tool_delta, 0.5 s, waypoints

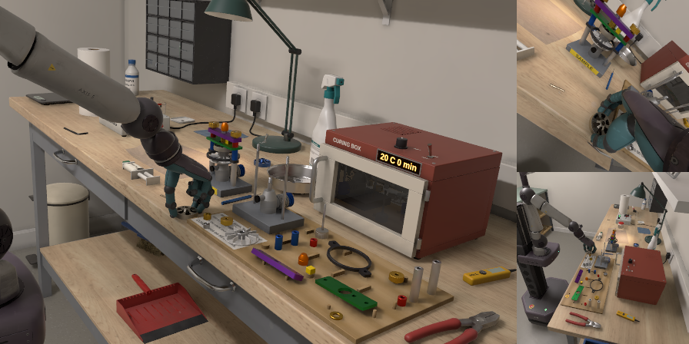R -122 439 1073, 0 100 0, 76 0 65, 42, tips 15 17 125, 24 74 125, 6 75 125, -10 42 56, -22 42 51. Base. Camera 456, 2 31 95, 100 -7 0

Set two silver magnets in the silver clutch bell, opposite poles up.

R491501503500500518485t501507499i499497500m500497499r500500500l501499501
